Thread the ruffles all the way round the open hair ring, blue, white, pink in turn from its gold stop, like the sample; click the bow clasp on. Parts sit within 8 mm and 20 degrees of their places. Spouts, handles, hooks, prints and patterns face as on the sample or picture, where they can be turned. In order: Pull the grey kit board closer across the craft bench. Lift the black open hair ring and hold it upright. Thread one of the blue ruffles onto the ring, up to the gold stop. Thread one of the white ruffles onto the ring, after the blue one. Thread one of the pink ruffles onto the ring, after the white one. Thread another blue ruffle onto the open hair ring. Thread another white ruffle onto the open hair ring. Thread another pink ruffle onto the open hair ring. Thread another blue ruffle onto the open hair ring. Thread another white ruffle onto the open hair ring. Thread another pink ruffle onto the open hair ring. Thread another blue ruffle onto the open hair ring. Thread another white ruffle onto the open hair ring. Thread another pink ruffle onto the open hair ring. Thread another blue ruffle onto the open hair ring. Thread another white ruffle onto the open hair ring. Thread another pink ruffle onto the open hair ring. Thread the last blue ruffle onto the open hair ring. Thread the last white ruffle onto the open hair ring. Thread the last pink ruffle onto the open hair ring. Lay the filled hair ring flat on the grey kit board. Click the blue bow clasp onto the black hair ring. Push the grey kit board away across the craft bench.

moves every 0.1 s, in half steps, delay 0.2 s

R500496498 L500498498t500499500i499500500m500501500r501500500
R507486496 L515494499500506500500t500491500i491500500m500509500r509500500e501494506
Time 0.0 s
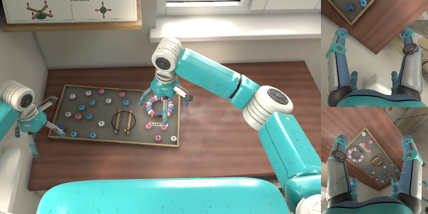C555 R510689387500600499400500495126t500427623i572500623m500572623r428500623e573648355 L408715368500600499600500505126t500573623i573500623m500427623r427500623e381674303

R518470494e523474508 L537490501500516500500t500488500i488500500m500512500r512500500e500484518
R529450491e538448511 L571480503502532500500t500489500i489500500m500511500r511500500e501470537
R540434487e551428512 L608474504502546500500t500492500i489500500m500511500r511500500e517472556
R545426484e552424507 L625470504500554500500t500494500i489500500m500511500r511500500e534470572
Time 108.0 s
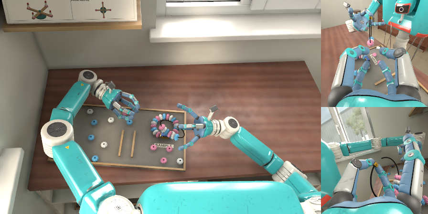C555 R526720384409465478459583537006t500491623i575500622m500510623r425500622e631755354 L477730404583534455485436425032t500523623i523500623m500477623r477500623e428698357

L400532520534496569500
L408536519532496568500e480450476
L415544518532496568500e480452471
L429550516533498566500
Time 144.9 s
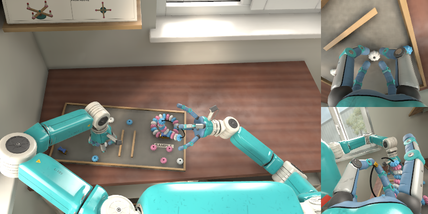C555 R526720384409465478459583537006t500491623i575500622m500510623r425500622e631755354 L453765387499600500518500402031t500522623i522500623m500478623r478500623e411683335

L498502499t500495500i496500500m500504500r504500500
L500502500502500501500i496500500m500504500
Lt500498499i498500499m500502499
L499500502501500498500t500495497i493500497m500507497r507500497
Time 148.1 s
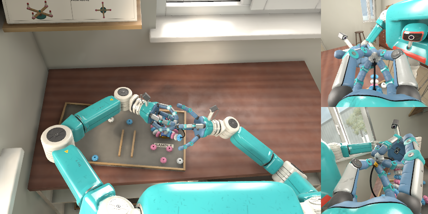C555 R526720384409465478459583537006t500491623i575500622m500510623r425500622e631755354 L520718387588496453462433436021t500517623i517500622m500483622r483500622e428707357

L496500500
L495498502499500497500
L492498503498500495500i494499498r505499498
L489498504495502491500
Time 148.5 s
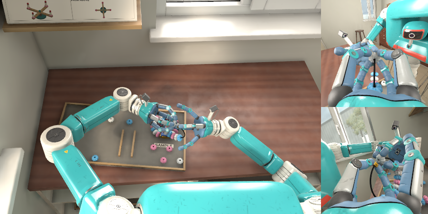C555 R526720384409465478459583537006t500491623i575500622m500510623r425500622e631755354 L519719387588496453463434435021t500517623i517500622m500483622r483500622e428707356

L489500504491502485500
L489502506490502480500i494499497r505499498
L487504505489502477500i494499497r505499498
L489504504489502477500i494499497r505499498
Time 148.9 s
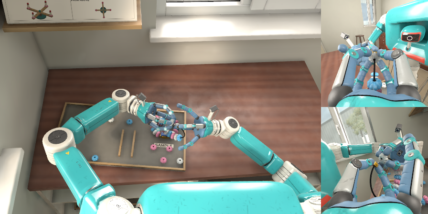C555 R526720384409465478459583537006t500491623i575500622m500510623r425500622e631755354 L517719388587486453456434439021t500517623i517500622m500483622r483500622e428710356

L492504503489500482500i494499498m500506497r505499498
L495502502493500486500i494499498r505499498e509516500
L496500498497500492500i494499498r505499498
Li494499497r505499498
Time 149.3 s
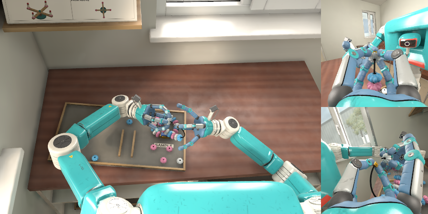C555 R526720384409465478459583537006t500491623i575500622m500510623r425500622e631755354 L514720390583468454445437445020t500517623i517500622m500483622r483500622e431718356

Li494499497r505499498
L500496500i494499497r505499498
Li494499498r505499498
Lt500497499i496499499m500505499r504499499
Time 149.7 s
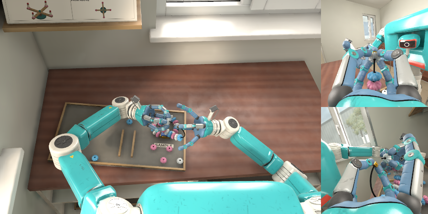C555 R526720384409465478459583537006t500491623i575500622m500510623r425500622e631755354 L514720390583467454445438445020t500517623i517500622m500484622r483500622e431719356

Lt500499500i498500500m500502500r501500500
L499498497t500501500i501500500m500499500r499500500
Lt500502500i502500500m500498500r498500500
L496498500t500503499i503500499m500497499r497500499
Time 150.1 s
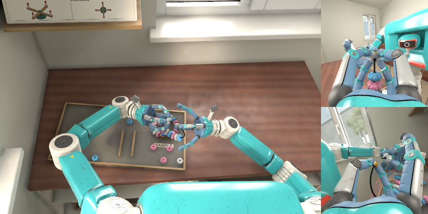C555 R526720384409465478459583537006t500491623i575500622m500510623r425500622e631755354 L514720390583467454445438445022t500518623i517500623m500483623r482500623e431719356

L486502507t500503500r497500500
L468506516501500503500t500503500i503500500m500497500r497500500
L443502529506500511500m500497501
L426498536511500523500i502500501
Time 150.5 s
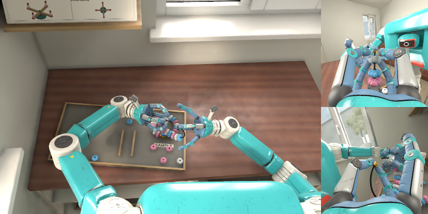C555 R526720384409465478459583537006t500491623i575500622m500510623r425500622e631755354 L512721391583467454445437445027t500521623i520500622m500480622r479500622e431719356

L442510521521498541500r499500501
R503496497 L470528497531498556500t500501500e470430493
R521494492 L497538479536500565500i501500500m500499500e468422488
R543492487499500502500e528512478 L510542469535500567500e472426485
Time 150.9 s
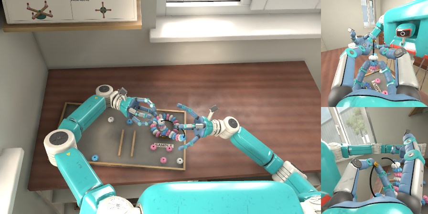C555 R526720384409465478459583537006t500491623i575500622m500510623r425500622e631755354 L499726396588499452464433435031t500523623i522500623m500478623r477500623e427708356

R574488483498502504500e544520461 L517542468535498567500e479428484
R595484480498502504500 L516542470537498568500e486426487
R606482476498502504500 L514542474535500567500
R606482476499500506500e563512441 L512544479536500565500
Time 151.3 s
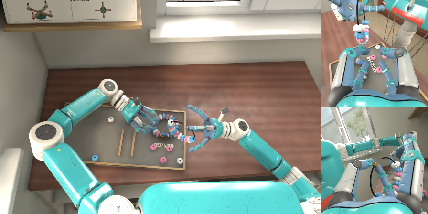C555 R540718381409463479458583537006t500490623i575500622m500510623r425500622e641757347 L502737390574554460496443418033t500523623i523500623m500477623r477500624e423692353

R606484476499500506500t500507496m500489494e550516435 L510544483536498565500
R601484476497500505500t500509495m500487492e548510439 L509542485535498567500
R582486481498500504500t500511494m500485491e532508449 L509542486535498567500
R555490486t500512493m500483490e511512461 L506540492535498562500
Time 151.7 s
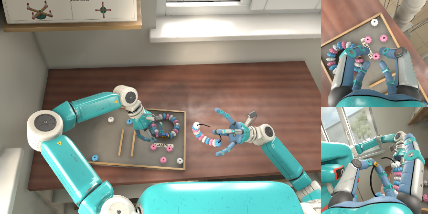C555 R563715376411460481455582536005t500491623i575500622m500509623r425500622e654759334 L503748386538590479519470406033t500523623i523500623m500477623r477500624e428678355

R528494493501500503500t500511494m500486492 L503532497527500550500
Rt500506496i499500500m500491495r501500500 L503520499519500535500
L500510500509498518500
hold
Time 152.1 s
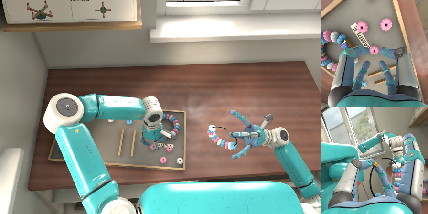C555 R571714375411458481454581536005t500491623i575500622m500509623r425500622e656761328 L503755386504600497524496403033t500523623i523500623m500477623r477500624e439671361

Rt500507497i501500500r499500500
hold
hold
hold
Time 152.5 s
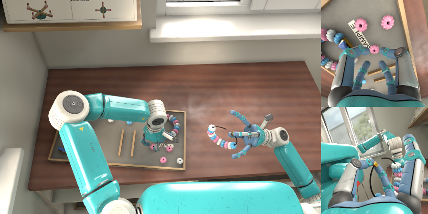C555 R571714375411458481454581536006t500490623i575500622m500509622r424500622e656761329 L503756386499600500525500403033t500523623i523500623m500477623r477500624e443670363

L499510497
L498524499
L498532499
L498534499
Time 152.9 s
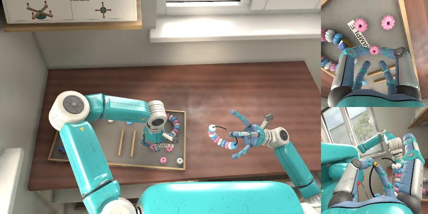C555 R571714375411458481454581536006t500490623i576500622m500509623r424500622e656761329 L503758386499600500525500403033t500523623i523500623m500477623r477500624e443671363

L499532497
L499524497
Rm500492496 L501512498
L500506500
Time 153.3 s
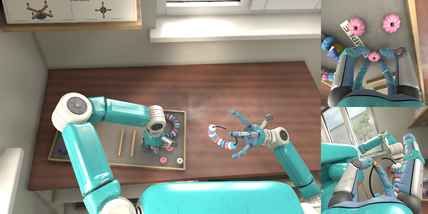C555 R571714375411458481454581536006t500490623i576500622m500509623r424500622e656761329 L503765386499600500525500403033t500523623i523500623m500477623r477500623e443676365

Lr499500500
Lt500500501i501500501
Lt500497501i497500501m500503501r504500501
L500504500502502501500t500496500m500504500r504500500
L500504500502504501500t500495500i495500500m500505500r505500500
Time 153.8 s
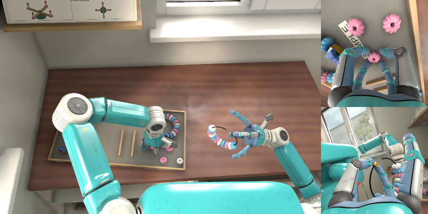C555 R571714374411458481454581536006t500490623i576500622m500510623r424500622e656761329 L503766386499600500525500403033t500523623i523500623m500477623r477500623e443676365

Lt500494500i494500500m500505500r507500500
L498504499500502500500r505500500
Lt500496499i496500499m500503499r504500499
L498502504500500500500t500494497i492500496m500508496r508500496
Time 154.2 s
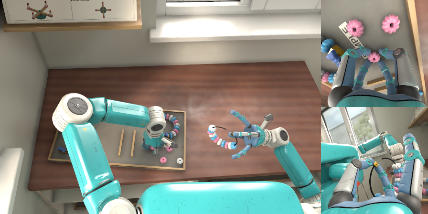C555 R571714374411458481454581536006t500490623i576500622m500510623r424500622e656761329 L503765385499600500523500403025t500521624i519500624m500482623r482500624e443676365

L497484503497500492500
L499456502491500481500
L515420500480500467500
L537398502471500453500
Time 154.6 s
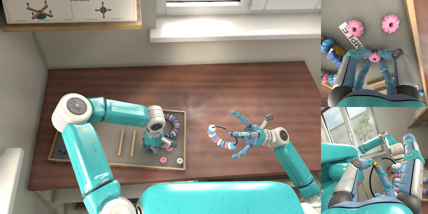C555 R571714375411458481454581536006t500490623i576500622m500510623r424500622e656761329 L503763386504600497523496403021t500518623i517500623m500484622r483500623e439675363

L559394501467502447500e481508489
L576400502468502445500e498518504
L585404502469500448500e509526513
L585406502467500447500e518532519
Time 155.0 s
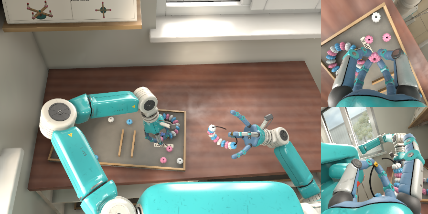C555 R571714375411458481454581536006t500490623i576500622m500510623r424500622e656761329 L513742386537590477516470406021t500518623i517500623m500484622r483500623e435677360

L583406501467502447500e526542525
L586406500468502445500e529546527
Rt500508496 L587408498468500445500
L588414495467500447500
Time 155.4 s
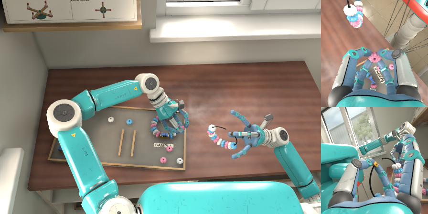C555 R571714375411458481454581536006t500490623i576500622m500510623r424500622e656761329 L532721387567561458499445417021t500518623i517500623m500484622r483500623e440684365

L595434480466502445500
L603460464466500445500
L588492457473500454500e548592511
L564514461480500467500
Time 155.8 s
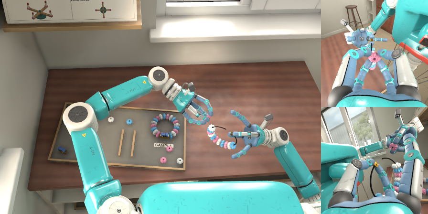C555 R571714375411458481454581536006t500491623i576500622m500510623r424500622e656761328 L553705384583518448472432432021t500518623i517500623m500484622r483500623e451700371

L539528474489500482500
L519532487
L507520494
hold
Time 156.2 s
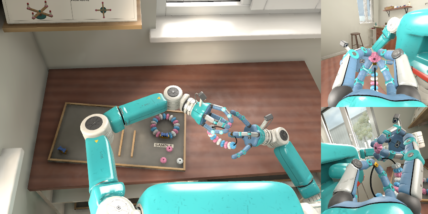C555 R571714375411458481454581536006t500491623i576500622m500510623r424500622e656761329 L565707378585494447458431441021t500518623i517500623m500484622r483500623e457713371

hold
L498504499503498503500
L496510500503496508500
L496510500503498508500
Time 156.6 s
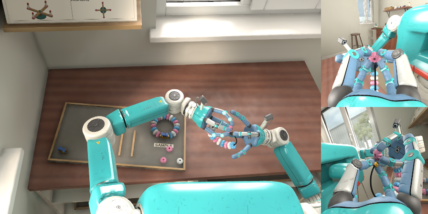C555 R571714375411458481454581536006t500491623i576500622m500510623r424500622e656761329 L565710377585494447458431441021t500518623i517500623m500484622r483500623e457714371

L498508499502500505500
L498506499
hold
L496498500
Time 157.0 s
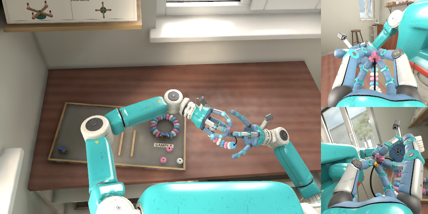C555 R571714375411458481454581536006t500491623i576500622m500510623r424500622e656761329 L565712378586499448462430439021t500518623i517500623m500484622r483500623e456713371

L495498502501500498500
L491498505498500495500
L489500504495500491500
L489500506491500487500
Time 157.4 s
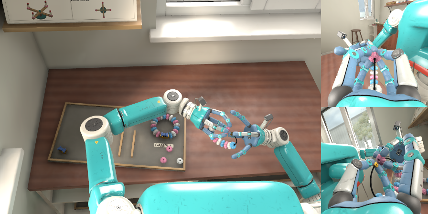C555 R571714375411458481454581536006t500491623i576500622m500510623r424500622e656761329 L564713378586499448462430439021t500518623i517500623m500484622r483500623e455713370

L489502506489500482500
L489504506489500477500i493499497r507499496
L489504504487500476500i493499497r507499496
L492504503489500482500i493499497r507499497
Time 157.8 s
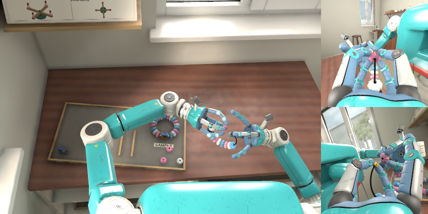C555 R571714375411458481454581536006t500491623i576500622m500510623r424500622e656761329 L561713380585487449455431443021t500518623i517500623m500484622r483500623e455720368

L495502502491500487500
L496500500
L498498499499500497500i493499497r507499497
Li493499497r507499497
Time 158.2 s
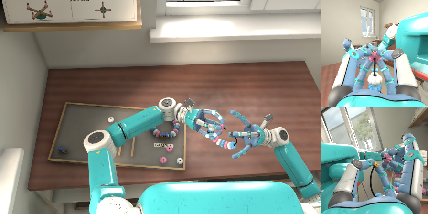C555 R571714375411458481454581536006t500491623i576500622m500510623r424500622e656761329 L559714381582471451446433449021t500518623i517500623m500484622r483500623e457729365

Li493499497r507499497
Lt500497499i495499498m500505498r505499498
Lt500499499i498500499m500502499r502500499
L498498499t500501500i501500500m500499500r499500500
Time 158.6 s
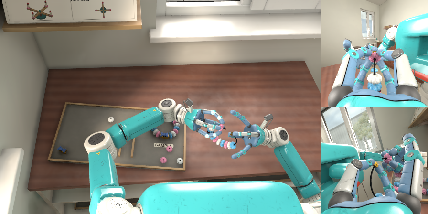C555 R571714375411458481454581536006t500491623i576500622m500510623r424500622e656761329 L559714381582470451445433450021t500518623i517500623m500484622r483500623e457729365

Lt500502500i502500500m500498500r498500500
Lt500503500i503500500m500497500r497500500
Lt500504500i504500500m500496500r496500500
L501494498502502501500t500504500i505500500m500494500r495500500e497488505
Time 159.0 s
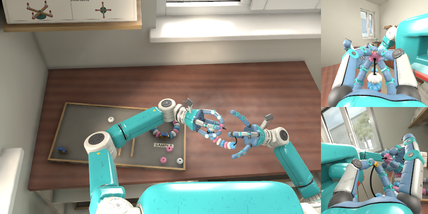C555 R571714375411458481454581536006t500491623i576500622m500510623r424500622e656761329 L559714381582470451445433450024t500520623i519500623m500483623r482500623e457729365

L502480496507500510500
R501496498 L498464499510500520500t500499500i501500500m500498500r498500500
L468454516514498531500t500499500
L431460534517494539500
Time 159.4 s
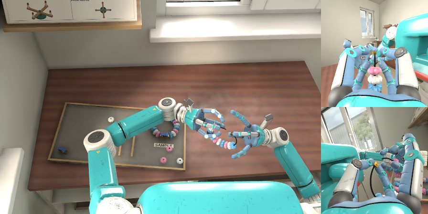C555 R571714375411458481454581536006t500491623i576500622m500510623r424500622e656761329 L559712381583475450448432448034t500524623i524500623m500477622r477500623e455722367

L398484530517492543500
L380512513516490547500e403412462
L373530494515488549500e400420445
L372536481515490549500e409426436
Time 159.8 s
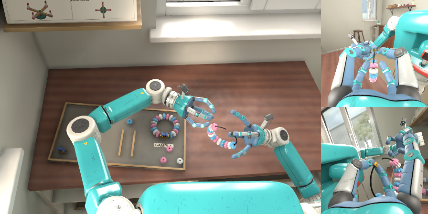C555 R571714375411458481454581536006t500491623i576500622m500510623r424500622e656761329 L543708387588507453472427438033t500523623i523500623m500477622r477500623e438702364

L374540477514490546500e420434430
L376540478514490546500
L377540476513490548500
L377540476513490548500
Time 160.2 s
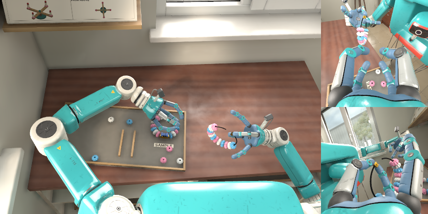C555 R571714375411458481454581536006t500491623i576500622m500510623r424500622e656761328 L519716384584538461500429430033t500523623i523500623m500477622r477500623e423691353

L378540479514490546500
L376540478516490547500
L377540476515490549500
L379540477513490548500
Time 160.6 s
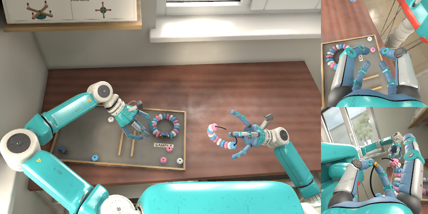C555 R571714375411458481454581536006t500491623i576500622m500510623r424500622e656761328 L491726380568568473529442424033t500523623i523500623m500477622r477500623e412682337

L380542478513490548500
L382546478515488549500
L401560481515488549500
L427572486514488551500
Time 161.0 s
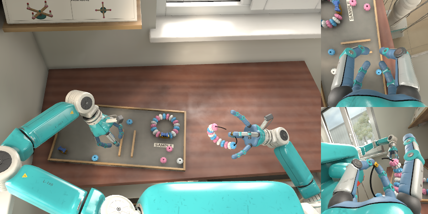C555 R571714375411458481454581536006t500491623i576500622m500510623r424500622e656761328 L464736375540590486552464422033t500523623i523500623m500477622r477500623e406677321

L460570492513490543500e503504508
L486554498510494531500e504506520
L498528499505498518500
hold
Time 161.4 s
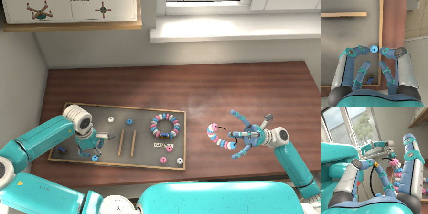C555 R571714375411458481454581536006t500491623i576500622m500510623r424500622e656761328 L447751372507600498566493425033t500523623i523500623m500477622r477500623e404676316

L498498499502500501500
hold
L501498498
Lt500505500i505500500m500495500r495500500
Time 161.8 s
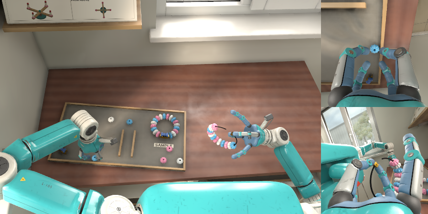C555 R571714375411458481454581536006t500491623i576500622m500510623r424500622e656761329 L446755372500600500567500426033t500523623i523500623m500477622r477500623e405677318

L500504504t500506500i506500500m500494500
L500510509i505500500
L499516511t500502500
L499516511
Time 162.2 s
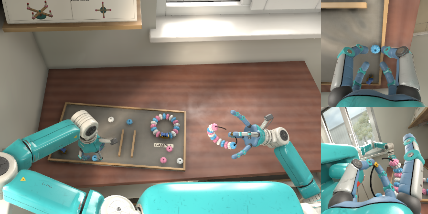C555 R571714375411458481454581536006t500491623i576500622m500510623r424500622e656761329 L446756373500600500567501426041t500528623i527500623m500473622r473500623e405678318

L500520509
L501526507
L501528503
L500526500
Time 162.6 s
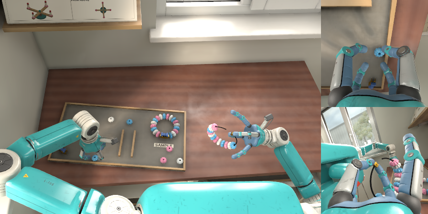C555 R571714375411458481454581536006t500491623i576500622m500510623r424500622e656761329 L446761375500600500567500426044t500529623i529500623m500471623r472500623e405680321

L499516497
L499504497
hold
hold
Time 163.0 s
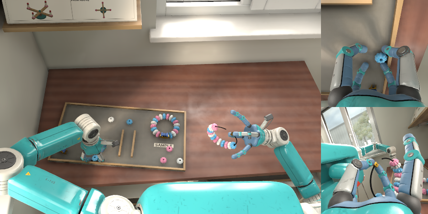C555 R571714375411458481454581536006t500491623i576500622m500510623r424500622e656761329 L446765376500600500567500426044t500529623i529500623m500471623r472500623e405682323

L500496500t500496500i495500500m500504500r504500500
L500494500
Lt500496500i495500500r504500500
Lt500496500i496500500m500504500r504500500
L499496506t500498499i497500499m500502499r502500499
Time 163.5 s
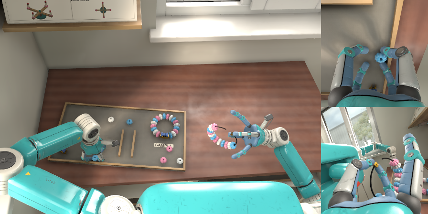C555 R571714375411458481454581536006t500491623i576500622m500510623r424500622e656761329 L446765376500600500567500426037t500525623i524500623m500475623r475500623e405682323

L500496513t500496498i493500497m500506498r507500497
L501496516t500497499i496500498m500503499r505500498
L502498514t500498499i498500499r503500499
L500498509t500499500i502500501m500498500r500500501
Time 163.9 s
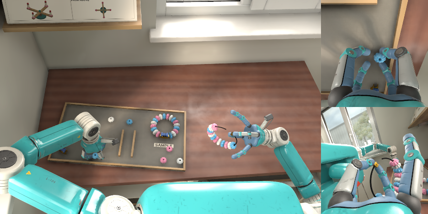C555 R571714375411458481454581536006t500491623i576500622m500510623r424500622e656761329 L446765378500600500567500426031t500523622i520500621m500479621r477500622e406682324

L500498504t500501500i504500501m500497500r498500500
Lt500503500i505500501m500496501r497500500
Li504500501
hold
